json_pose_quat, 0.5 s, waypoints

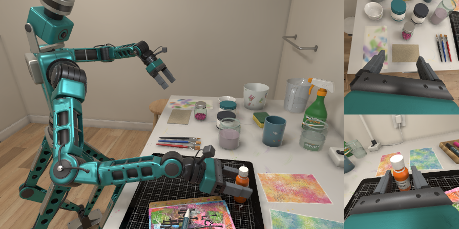R 350 -742 62, 73 -62 -28, -65 -76 0, 52. L 506 -131 160, 38 -53 -76, -82 -58 0, 86. Camera -79 -1042 532, 49 75 -45, 83 -56 -3
{"right": {"position": [0.350, -0.742, 0.062], "rotation": [0.206, 0.749, -0.277, 0.565], "gripper": 0.052}, "left": {"position": [0.506, -0.131, 0.160], "rotation": [0.161, 0.833, -0.431, 0.309], "gripper": 0.086}}

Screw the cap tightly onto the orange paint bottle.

{"right": {"rotation": [0.206, 0.750, -0.278, 0.564], "gripper": 0.038}}
